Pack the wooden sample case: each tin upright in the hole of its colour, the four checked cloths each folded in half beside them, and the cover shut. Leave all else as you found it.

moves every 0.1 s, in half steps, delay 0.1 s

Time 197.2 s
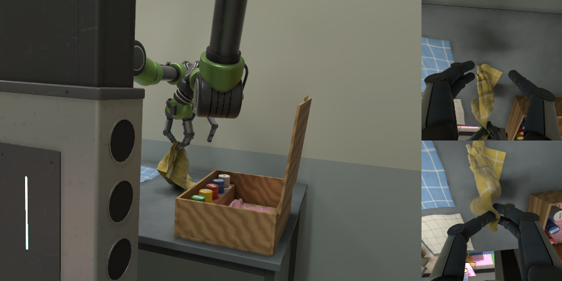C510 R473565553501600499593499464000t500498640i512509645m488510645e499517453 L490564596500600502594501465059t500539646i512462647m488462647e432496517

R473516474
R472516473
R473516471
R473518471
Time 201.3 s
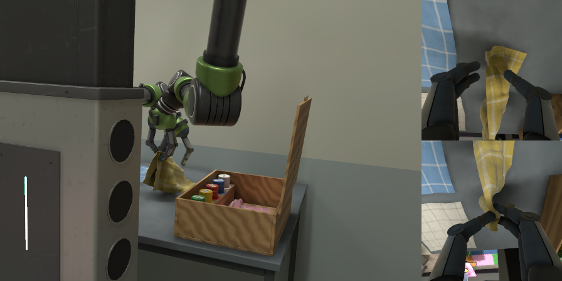C510 R461571542499600500593501464000t500498640i512509645m488510645e497520445 L470583577501600501595500468041t500530645i512472646m488471646e418514495

hold
hold
L511464522
L511466522
L512470523
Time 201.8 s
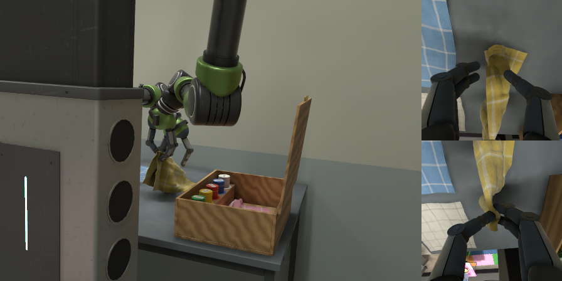C510 R461571542499600500593501464000t500498640i512509645m488510645e497520445 L470583576501600501595500468041t500530645i512472646m488471646e418514495

L511476525
L513480526
L512482527
L513482530515500494500
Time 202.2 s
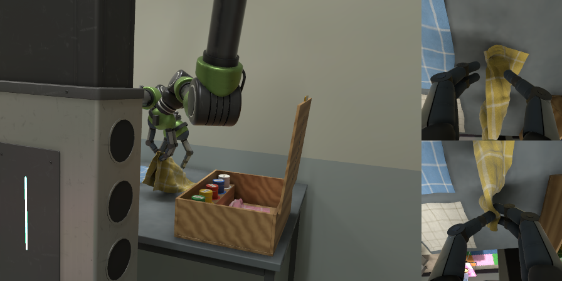C510 R461571542500600500593501464000t500498640i512509645m488510645e497520445 L470586576500600500595500468041t500530645i512472646m488471646e418514496

L514480533
L516478534
L516474537517500494500
L517472539
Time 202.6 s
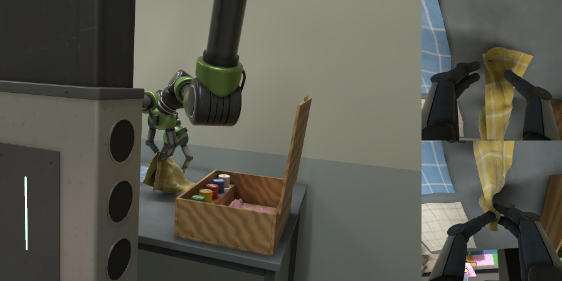C510 R461571542500600500593501464000t500498640i512509645m488510645e497520445 L470591576500600500595500468041t500530645i512472646m488471646e418513497

L518466542
L520460543
hold
hold
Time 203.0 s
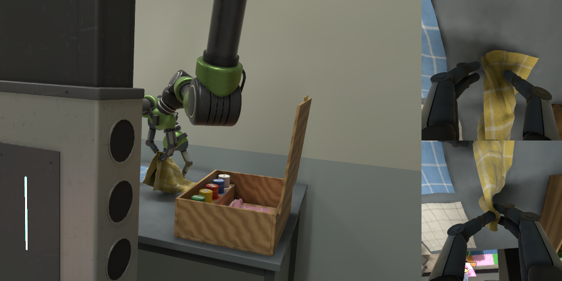C510 R461571542499600500593501464000t500498640i512509645m488510645e497520445 L470595576499600499595500468041t500530645i512472646m488471646e419513498

hold
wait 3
L521436548
L522434551521500491500
hold
